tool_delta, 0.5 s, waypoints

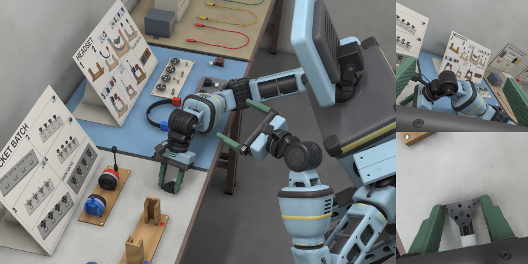R -51 1329 1274, -19 90 -39, -89 1 46, 46. L 125 957 1148, -72 7 69, 63 -36 69, 110. Base. Camera 1350, 2 66 75, 100 -3 0

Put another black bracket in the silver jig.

R500500500500500500454 L500500500 B500500500
